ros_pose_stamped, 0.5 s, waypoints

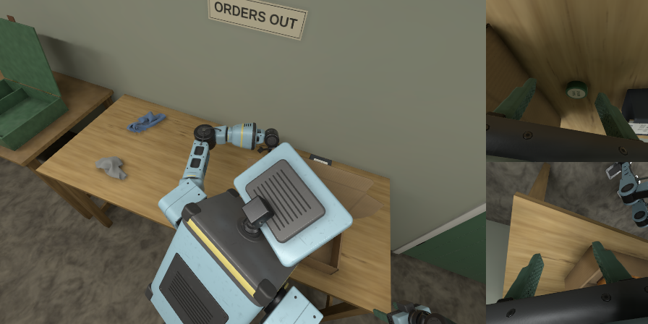R 336 -475 171, 17 30 -94, -86 50 0, 70. L 552 155 96, -2 -48 -88, 100 -3 -1, 84. Base. Camera -106 -148 1071, 46 39 -79, 71 -71 6
right_pose: {position: {x: 0.3363, y: -0.4754, z: 0.1705}, orientation: {x: -0.491, y: 0.854, z: 0.087, w: 0.150}}
right_gripper: {position: 0.0701}
left_pose: {position: {x: 0.5522, y: 0.1551, z: 0.0956}, orientation: {x: 0.693, y: 0.676, z: -0.182, w: 0.171}}
left_gripper: {position: 0.0842}
base: {forward: 0.0000, left: 0.0000, turn_left: 0.000}

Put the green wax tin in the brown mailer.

right_pose: {position: {x: 0.3362, y: -0.4755, z: 0.1702}, orientation: {x: -0.490, y: 0.854, z: 0.087, w: 0.150}}
left_pose: {position: {x: 0.5830, y: 0.0831, z: 0.0766}, orientation: {x: 0.704, y: 0.661, z: -0.190, w: 0.174}}
base: {forward: 0.0000, left: -0.0003, turn_left: 0.000}
